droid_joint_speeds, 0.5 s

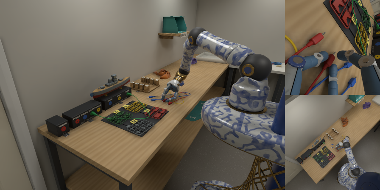R joints 24 68 -21 83 -114 -84 83, 510 -117 19, 16 81 -57, 91 11 40, 21, tips 0 -18 146, 16 9 147, -16 10 146. Torso joints 578. Base. Camera 51 842 514, 50 -76 -41, -84 -55 0

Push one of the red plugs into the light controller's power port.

[0.00, 0.01, 0.00, -0.01, 0.00, 0.00, 0.00, 0.93, 0.000, 0.001, 0.000, -0.011, -0.008, 0.000, 0.001, 0.000, 0.000, 0.000, 0.000, 0.000, 0.000]
